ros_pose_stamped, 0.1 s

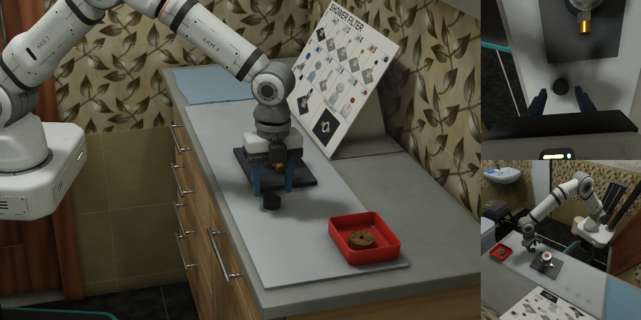R 662 -163 913, 1 0 -100, 95 32 1, 56. Base. Camera 705 -1374 1604, -8 88 -46, 100 9 0
pose: {position: {x: 0.6623, y: -0.1629, z: 0.9128}, orientation: {x: 0.584, y: 0.812, z: 0.002, w: 0.002}}
gripper: {position: 0.0556}
base: {forward: 0.0000, left: 0.0000, turn_left: 0.000}

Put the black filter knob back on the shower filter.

pose: {position: {x: 0.6625, y: -0.1629, z: 0.9055}, orientation: {x: 0.584, y: 0.812, z: 0.002, w: 0.002}}
base: {forward: 0.0001, left: 0.0000, turn_left: 0.000}
